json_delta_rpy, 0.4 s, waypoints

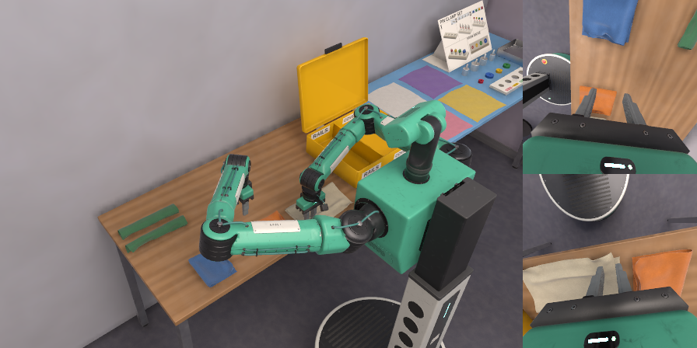R 400 98 60, 0 -1 -100, 1 100 -1, 22. L 511 348 194, 1 -1 -100, 100 -2 1, 50. Base. Camera -554 1061 1519, 59 -45 -67, -62 -79 -1

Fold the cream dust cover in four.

{"right": {"position": {"x": 60.5, "y": 3.6, "z": 14.2}, "rotation": {"roll": -2.1, "pitch": -0.2, "yaw": 0.0}, "grip": 0.28}, "left": {"position": {"x": 0.1, "y": 0.0, "z": 0.0}}, "base": {"forward": 0.1, "left": 0.0, "turn_left": 0.0}}
